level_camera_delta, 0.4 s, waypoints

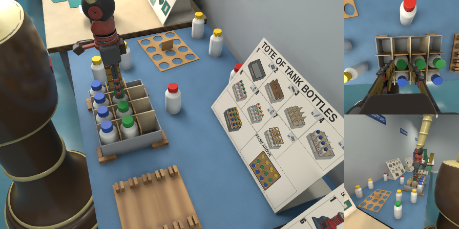R -178 639 685, 3 100 -1, 33 -2 -94, 46. Base. Camera 777, 0 75 66, 100 0 0

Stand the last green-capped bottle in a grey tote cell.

R478470571500500500505 B500500500
